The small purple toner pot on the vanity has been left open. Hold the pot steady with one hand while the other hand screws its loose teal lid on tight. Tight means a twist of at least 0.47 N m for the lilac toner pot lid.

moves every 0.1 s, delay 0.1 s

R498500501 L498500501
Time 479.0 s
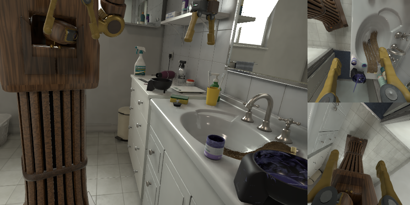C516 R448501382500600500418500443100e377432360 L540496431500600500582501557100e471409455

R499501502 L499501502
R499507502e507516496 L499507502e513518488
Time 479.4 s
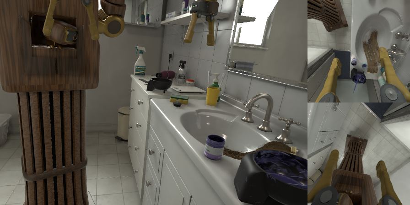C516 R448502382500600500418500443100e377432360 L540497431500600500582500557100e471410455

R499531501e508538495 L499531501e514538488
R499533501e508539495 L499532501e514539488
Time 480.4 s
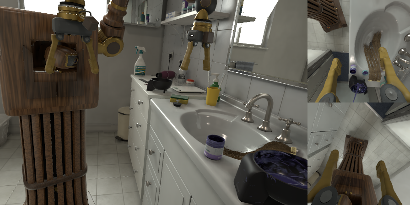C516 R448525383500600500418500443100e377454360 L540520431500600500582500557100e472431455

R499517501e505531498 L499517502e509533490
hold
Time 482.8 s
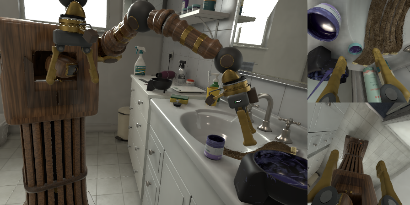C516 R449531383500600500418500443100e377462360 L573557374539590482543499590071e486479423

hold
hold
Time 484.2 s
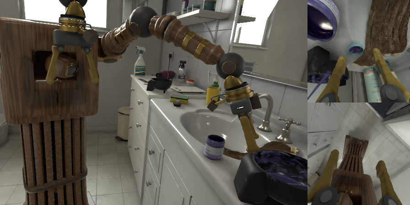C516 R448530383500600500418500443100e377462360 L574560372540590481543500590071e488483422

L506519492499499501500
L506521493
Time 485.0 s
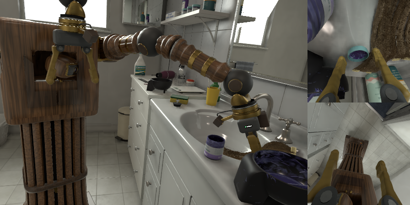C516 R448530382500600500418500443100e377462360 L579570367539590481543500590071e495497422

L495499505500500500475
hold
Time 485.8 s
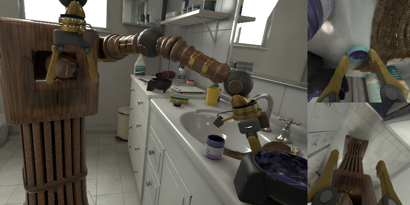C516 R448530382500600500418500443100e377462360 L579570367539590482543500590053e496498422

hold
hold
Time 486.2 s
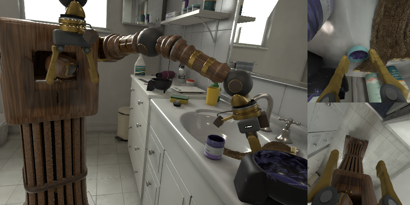C516 R448530382500600500418500443100e377462360 L579570367539590481543500590053e496497422

R507500501507500489500 L488480508
R510500500511500484500 L483470511499499502500
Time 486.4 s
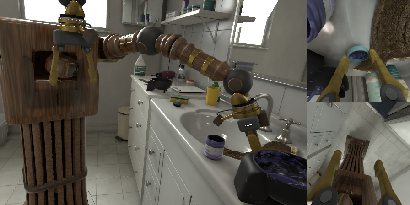C516 R449530383502600502418503443079e376462360 L578568367539590481543500590053e495496422

R513500499514500480500 L476459517499495510500
R515499499515500478500 L470450523498491519500
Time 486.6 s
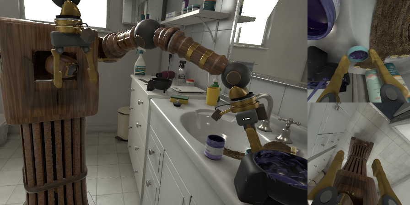C516 R451531382511599508418514444076e374464357 L576564368539590481543501590053e493491422

R517499500516500477500 L465445527498487526500
R517499500516500477500 L459445530498485531500e517489518
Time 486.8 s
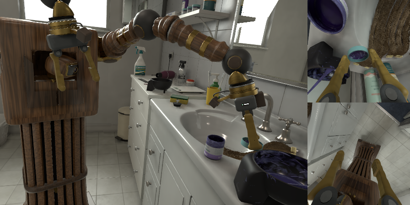C516 R454531382523596516421528446076e369468353 L572556371531593481538506592053e491484423

R517499500517500477500 L451451529497483534500
R517498500517501477500 L442459527497483535500
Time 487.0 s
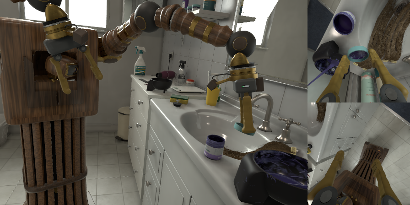C516 R456531382535591524425542448076e365472349 L567547375517597482529512595053e492478426

R517498500517501477500 L434469524497483535500
R517498501516501476500 L428478521497483535500
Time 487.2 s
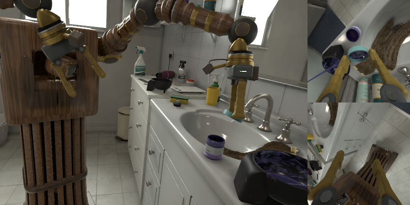C516 R459531381546583532431556453076e361478346 L558541379501598481517518597053e491473429

R516499501516500476500 L425485516497484535500
R516499501516500476500 L424490513497484535500
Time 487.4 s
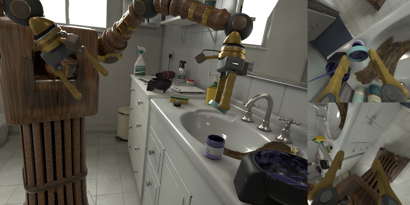C516 R462530381556573539439568459076e358484343 L547537382485597479504522598053e489467432

R516499502516500477500 L424493511497484535500e498493505
R516499503517500477500 L423495511497483535500e497493504
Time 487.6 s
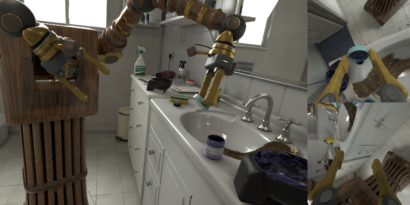C516 R465530381565562545449579465076e355491341 L536536384469592476491523597053e487462434

R515499504517501477500 L423495510497483535500
R515499505517501476500 L423495510497483535500
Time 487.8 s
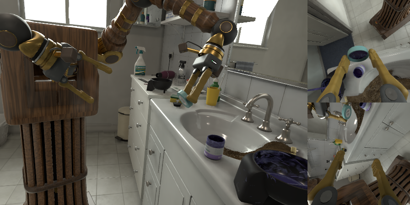C516 R468530382571549550459587472076e354499339 L524536386455585471478521595053e485458436

R514500505516501476500 L424495510497484534500
R514501506516501477500 L426495510497484534500
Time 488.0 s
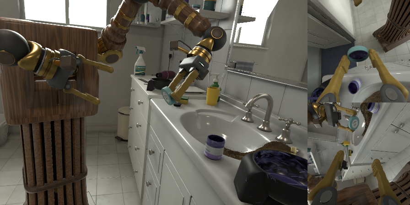C516 R470530382577535554471594480076e353508338 L512535387444575465466518592053e483455438

R512501507515501479500 L431495509497485532500e505499506
R511501507514501481500 L439495509497487529500e506502503
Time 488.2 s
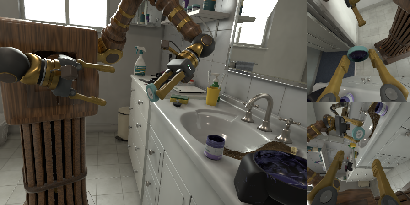C516 R472531383580520556483598488076e353519339 L501534389435564459455512589053e482452441

R509501507510501485500 L453496507498490522500e507505500
R507502506507501490500e513551519 L467497505499493516500
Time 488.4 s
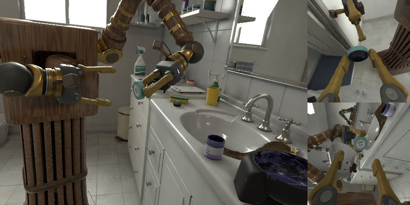C516 R474531384582508557493600496076e353531341 L491534390429552453448506585053e481450444

R504501505 L481498504
hold
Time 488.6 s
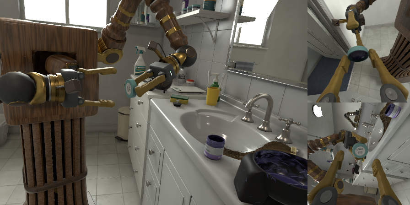C516 R475531384583502556499600499076e354539343 L487533390427546450444502583053e481449445

hold
hold
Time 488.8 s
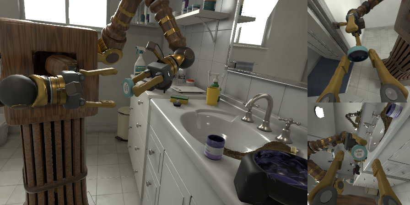C516 R476532384583500556500600500076e355542345 L485533391426545450444500583053e481449445

hold
hold
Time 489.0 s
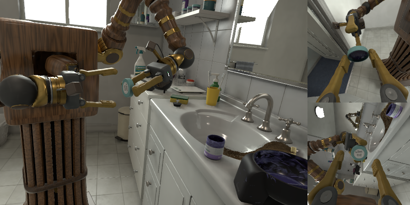C516 R476532385583500556500600500076e355542345 L485533391426545450444500583053e481449445

hold
R499498503
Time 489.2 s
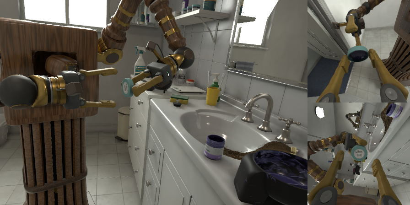C516 R476532385583500556500600500076e355542345 L485533391426545450444500583053e481449445

R499498504 L499500502
hold
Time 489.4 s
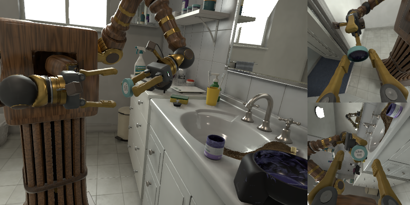C516 R476532385583500556500600500076e355542345 L485533391426545450444500583053e481449445

hold
hold
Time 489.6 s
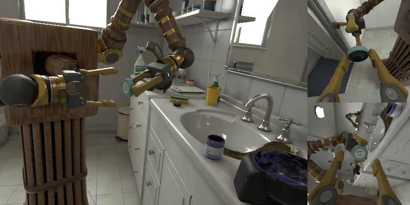C516 R476531385583500556500600500076e355542345 L485533391426545450444500583053e481449445

R503499504500500499500
R507500507
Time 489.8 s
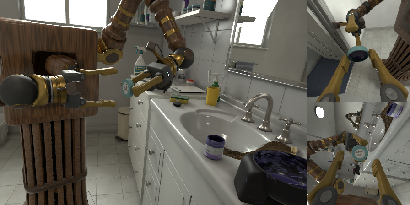C516 R476531385583500556500600500076e355542345 L485533391426545450444500583053e481449445

R514501512
R518501515500500499500
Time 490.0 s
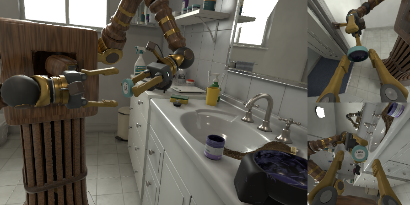C516 R477531386583499556501600500076e356542345 L485533391426545450444500583053e481449445

R520500516
R518499515
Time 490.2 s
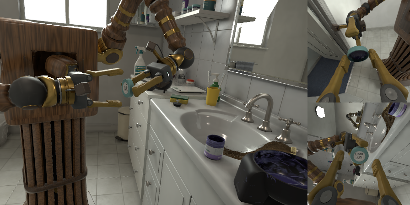C516 R480532388582499557501600501076e359543345 L485533391426545450444500583053e481449445

R514499512
R509499509
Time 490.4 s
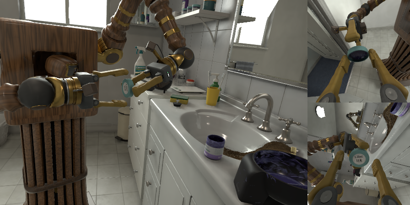C516 R483532390582498557501600501076e363543346 L485533391426545450444500583053e481449445

R505499506
hold
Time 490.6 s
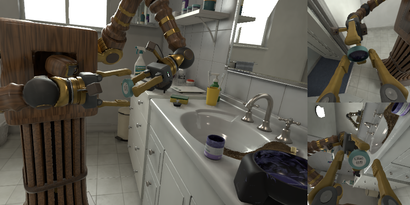C516 R485532391582498557501600501076e365543346 L485533391426545450444500583053e481449445

hold
R500499502500500500468
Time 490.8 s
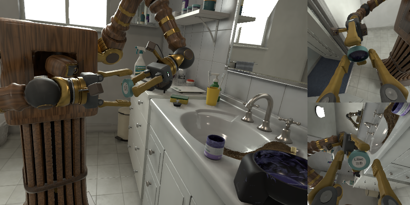C516 R485532391582498556501600501076e365543346 L485533391426545450444500583053e481449445

hold
hold
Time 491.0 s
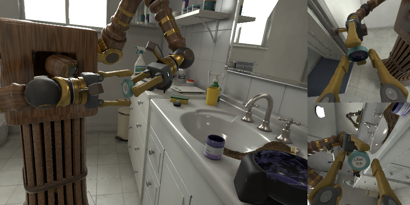C516 R485532391582498557501600501063e366543346 L485533391426545450444500583053e481449445

R499498502
hold
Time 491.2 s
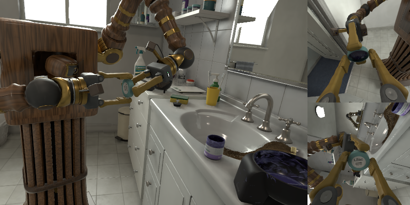C516 R486532391582498557501600501053e366543347 L485533391426545450444500583053e481449445

hold
hold
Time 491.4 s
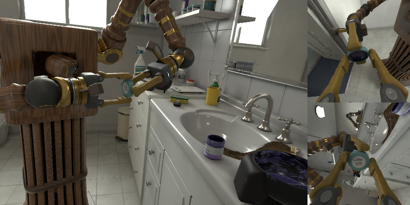C516 R486532391582498557501600501053e366543347 L485533391426545450444500583053e481449445

hold
L499500501500499500531
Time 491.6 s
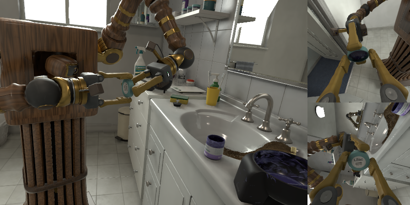C516 R485532391582498557501600501053e366543347 L485533391426545450444500583053e481449445

hold
hold
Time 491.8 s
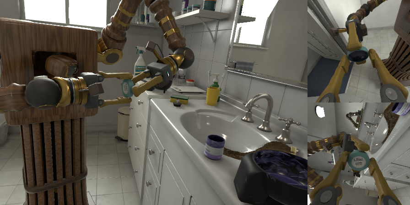C516 R485532391582498557501600501053e366543347 L485533391426545449443500582057e481449445

hold
hold
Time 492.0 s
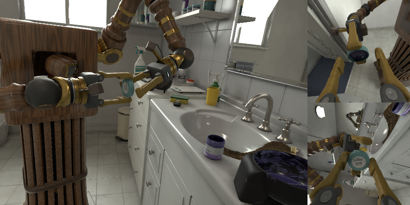C516 R485532391582498557501600501053e366543347 L485534391426544449443500582084e481449445

hold
R497499501499500500500 L502497504
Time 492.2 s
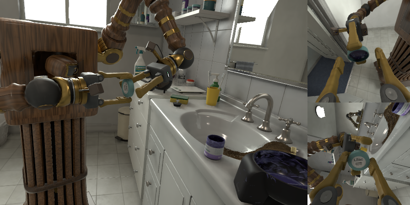C516 R485532391582498557501600501053e366543347 L485534391426544449443500582084e481449445

R495499499498500501500 L506494507
R492499497495498503500 L518490511499500500500
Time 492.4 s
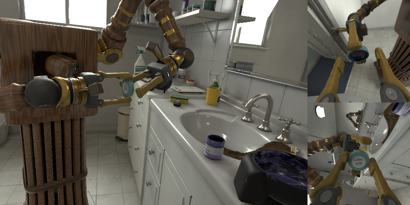C516 R485532391582498557501600501053e366543347 L486533391426545449443500582084e481449446

R490500497490496505500 L532487514498498501500
R489500496486494507500 L547488512497495503500e534519505
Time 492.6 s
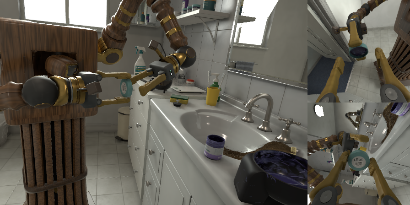C516 R484532390582501557500600498053e365542346 L488532393426544449443500582084e482449447

R488500496483492509500 L558493505495491504500e543528503
R488498495482492510500 L563500496494489506500e548538500
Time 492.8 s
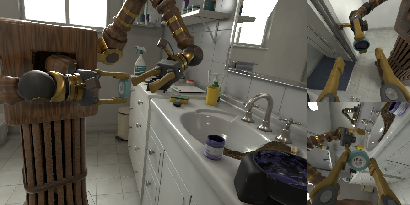C516 R482532390580508560496600491053e364538344 L496530394427542446441501580084e486450449

R488498495482491511500 L565507487492487506500e551546498
R488496496481491511500 L565511481492486507500e550553496
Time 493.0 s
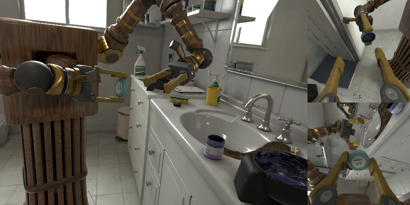C516 R480532389576519562492598481053e364532342 L506530393429538440436501577084e492453450

R488495497481491511500 L564513478492485507500e547557495
R488493497481492511500 L563515476492485507500e543562495
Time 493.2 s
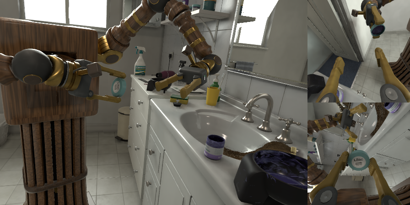C516 R479532388571529564487595471053e364526341 L517532389432533434431502572084e499459451

R489492498481492511500 L563516476492485507500e539566495
R490491499481492510500 L561520477492485507500e536572494
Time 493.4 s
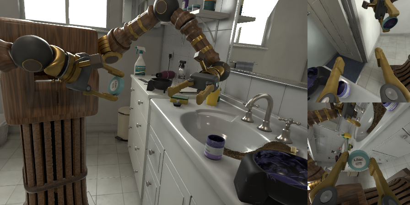C516 R477531387567540563483591461053e365519340 L527534385436527428425501566084e506466451

R491491500481491511500 L559524478491484507500
R492491500482491510500 L549531482492486506500
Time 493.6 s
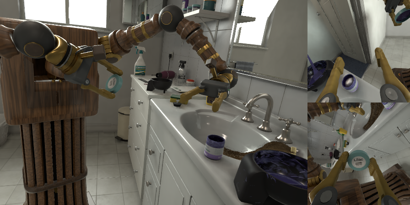C516 R476530387561550561480585451053e367513340 L536538381441522422421501561084e511475451

R493491501484492509500 L537537487494489504500
R494492501486494508500 L522537492496492503500
